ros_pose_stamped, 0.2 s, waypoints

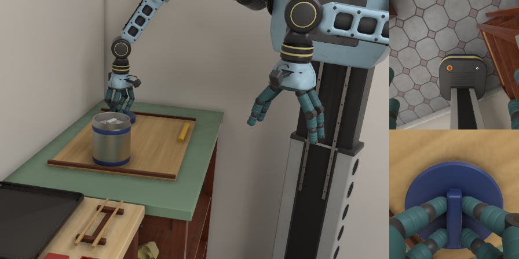R 182 -656 910, 0 -1 -100, 100 -1 0, 9, tips 19 -12 130, 19 13 131, -19 12 131, -19 -13 131. L 473 83 1132, 0 0 -100, 0 -100 0, 112, tips 19 66 131, 19 -66 131, -19 -66 131, -19 66 131. Base. Camera 1269 403 1435, -77 -52 -36, -58 81 7
right_pose: {position: {x: 0.1816, y: -0.6558, z: 0.9103}, orientation: {x: 0.712, y: 0.702, z: -0.001, w: 0.004}}
right_gripper: {position: 0.0087}
right_thumb: {thumb_x: 0.0185, thumb_y: -0.0121, thumb_z: 0.1305}
right_index: {index_x: 0.0186, index_y: 0.0128, index_z: 0.1306}
right_middle: {middle_x: -0.0186, middle_y: 0.0120, middle_z: 0.1308}
right_ring: {ring_x: -0.0186, ring_y: -0.0126, ring_z: 0.1306}
left_pose: {position: {x: 0.4728, y: 0.0831, z: 1.1318}, orientation: {x: -1.000, y: 0.000, z: 0.001, w: 0.001}}
left_gripper: {position: 0.1117}
left_thumb: {thumb_x: 0.0186, thumb_y: 0.0661, thumb_z: 0.1310}
left_index: {index_x: 0.0186, index_y: -0.0662, index_z: 0.1310}
left_middle: {middle_x: -0.0186, middle_y: -0.0662, middle_z: 0.1310}
left_ring: {ring_x: -0.0186, ring_y: 0.0662, ring_z: 0.1310}
base: {forward: 0.0000, left: 0.0000, turn_left: 0.000}

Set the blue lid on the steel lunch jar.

right_pose: {position: {x: 0.1815, y: -0.6559, z: 0.9104}, orientation: {x: 0.712, y: 0.702, z: -0.001, w: 0.004}}
right_gripper: {position: 0.0000}
right_thumb: {thumb_x: 0.0185, thumb_y: 0.0168, thumb_z: 0.1115}
right_index: {index_x: 0.0186, index_y: -0.0279, index_z: 0.0988}
right_middle: {middle_x: -0.0186, middle_y: -0.0304, middle_z: 0.0973}
right_ring: {ring_x: -0.0186, ring_y: 0.0298, ring_z: 0.0977}
left_pose: {position: {x: 0.4731, y: 0.0828, z: 1.1317}, orientation: {x: -1.000, y: 0.000, z: 0.000, w: 0.000}}
base: {forward: 0.0002, left: 0.0003, turn_left: 0.000}
